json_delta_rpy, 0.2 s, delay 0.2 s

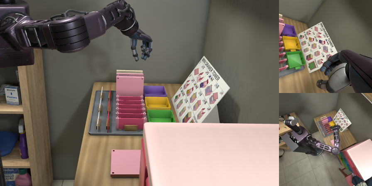R 476 -255 1175, 4 -7 -100, 98 21 3, 18, tips 12 24 105, 20 54 105, 5 54 105, -8 34 56, -18 33 50. Base. Camera 16 -1231 1525, 39 82 -42, 91 -41 5

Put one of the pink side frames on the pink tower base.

{"arm": {"position": {"x": 4.5, "y": 20.5, "z": -47.9}, "rotation": {"roll": -3.0, "pitch": -2.2, "yaw": 9.7}}}
